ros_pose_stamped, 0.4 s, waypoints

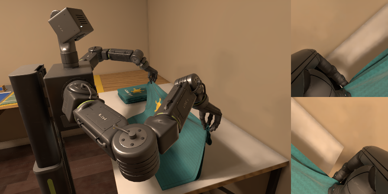R 506 -309 231, 0 0 -100, 100 -1 0, 0, tips 13 30 105, 18 43 106, 1 43 105, -10 38 103, -24 40 92. L 519 305 233, 0 -1 -100, -100 -1 0, 2, tips 12 -27 105, 18 -42 105, 3 -41 107, -10 -38 103, -23 -40 92. Base. Camera 109 -819 601, 28 89 -37, 95 -31 -5
right_pose: {position: {x: 0.5064, y: -0.3093, z: 0.2313}, orientation: {x: 0.711, y: 0.703, z: -0.003, w: 0.001}}
right_gripper: {position: 0.0003}
right_thumb: {thumb_x: 0.0130, thumb_y: 0.0300, thumb_z: 0.1051}
right_index: {index_x: 0.0180, index_y: 0.0434, index_z: 0.1059}
right_middle: {middle_x: 0.0012, middle_y: 0.0425, middle_z: 0.1055}
right_ring: {ring_x: -0.0105, ring_y: 0.0381, ring_z: 0.1027}
right_little: {little_x: -0.0236, little_y: 0.0402, little_z: 0.0919}
left_pose: {position: {x: 0.5193, y: 0.3047, z: 0.2327}, orientation: {x: 0.711, y: -0.703, z: 0.002, w: 0.003}}
left_gripper: {position: 0.0022}
left_thumb: {thumb_x: 0.0120, thumb_y: -0.0269, thumb_z: 0.1048}
left_index: {index_x: 0.0176, index_y: -0.0420, index_z: 0.1054}
left_middle: {middle_x: 0.0032, middle_y: -0.0415, middle_z: 0.1067}
left_ring: {ring_x: -0.0104, ring_y: -0.0381, ring_z: 0.1026}
left_little: {little_x: -0.0229, little_y: -0.0395, little_z: 0.0916}
base: {forward: 0.0000, left: 0.0000, turn_left: 0.000}

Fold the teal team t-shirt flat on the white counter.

right_pose: {position: {x: 0.5056, y: -0.3096, z: 0.2328}, orientation: {x: 0.708, y: 0.706, z: 0.001, w: -0.002}}
right_gripper: {position: 0.0000}
right_thumb: {thumb_x: 0.0170, thumb_y: 0.0640, thumb_z: 0.0871}
right_index: {index_x: 0.0159, index_y: 0.0248, index_z: 0.0967}
right_middle: {middle_x: 0.0040, middle_y: 0.0333, middle_z: 0.1008}
right_ring: {ring_x: -0.0104, ring_y: 0.0378, ring_z: 0.1026}
right_little: {little_x: -0.0235, little_y: 0.0401, little_z: 0.0919}
left_pose: {position: {x: 0.5178, y: 0.3050, z: 0.2339}, orientation: {x: 0.707, y: -0.707, z: 0.000, w: 0.000}}
left_gripper: {position: 0.0000}
left_thumb: {thumb_x: 0.0170, thumb_y: -0.0613, thumb_z: 0.0878}
left_index: {index_x: 0.0158, index_y: -0.0243, index_z: 0.0962}
left_middle: {middle_x: 0.0046, middle_y: -0.0300, middle_z: 0.0998}
left_ring: {ring_x: -0.0104, ring_y: -0.0378, ring_z: 0.1024}
left_little: {little_x: -0.0228, little_y: -0.0395, little_z: 0.0916}
base: {forward: -0.0001, left: 0.0002, turn_left: 0.000}
